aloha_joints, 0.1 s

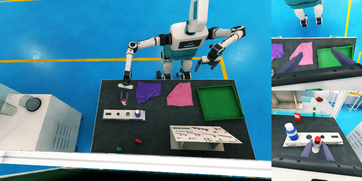R joints 119 80 -122 71 -94 38 13, 599 -684 121, 75 -25 -62, -32 -95 0, 36. L joints 135 13 -107 75 133 -98 58, 438 48 269, 0 0 -100, 0 100 0, 128. Torso joints 237. Base. Camera 1066 -516 1375, -41 -3 -91, 9 99 -8
[2.359, 0.226, -1.860, 1.306, 2.326, -1.703, 1.018, 1.00, 2.079, 1.400, -2.123, 1.233, -1.644, 0.658, 0.218, 0.28, 0.237, 0.000, 0.000, 0.000]

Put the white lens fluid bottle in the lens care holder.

[2.359, 0.227, -1.860, 1.306, 2.327, -1.703, 1.018, 1.00, 2.071, 1.393, -2.118, 1.211, -1.630, 0.654, 0.199, 0.27, 0.237, 0.000, 0.000, 0.000]
